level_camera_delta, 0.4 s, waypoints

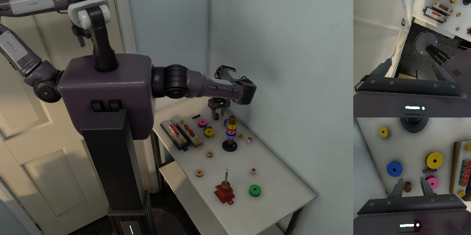R 170 1145 1212, -1 100 0, -91 -1 -42, 45. L -398 643 1118, 0 100 0, 70 0 -71, 110. Base. Camera 1227, -4 69 73, 100 5 0

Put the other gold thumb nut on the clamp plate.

R583510452501473500500 L500500498500500500500 B500500500
